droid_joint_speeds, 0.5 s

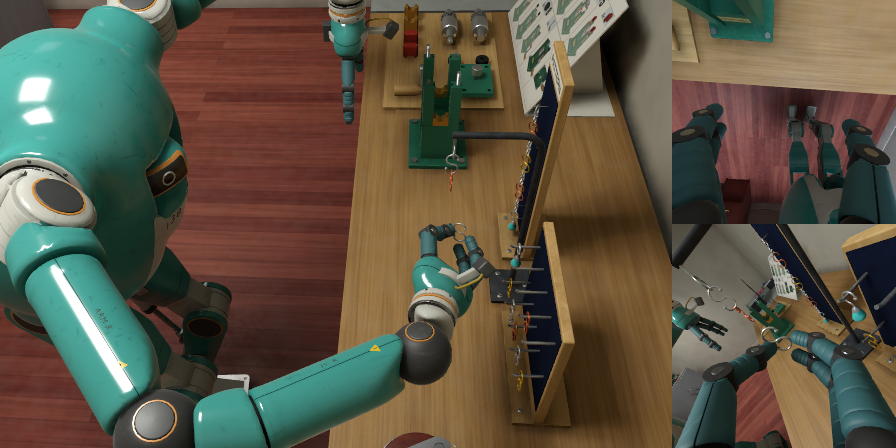R joints 75 71 -53 86 -22 45 -132, 603 -141 215, 24 94 -24, 70 -34 -63, 14, tips 0 -16 145, 12 15 147, -12 16 147. L joints 103 74 -57 117 -76 100 -21, 434 200 229, 0 0 -100, 0 -100 0, 126, tips 0 75 145, 12 -74 147, -12 -74 147. Torso joints 412. Base. Camera 514 -759 940, -9 66 -74, 100 7 -6

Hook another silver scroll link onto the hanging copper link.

[0.27, -0.36, -0.06, -0.52, -0.08, 0.68, -0.09, 0.90, 0.000, 0.000, 0.000, 0.000, 0.000, 0.000, 0.000, 0.000, 0.000, 0.00, 0.00, 0.00, 0.00, 0.00, 0.00, 0.00, 0.00, 0.000, 0.000, 0.000, 0.000, 0.000, 0.000, 0.000, 0.000, 0.000, 0.000, 0.000, 0.000, 0.000]
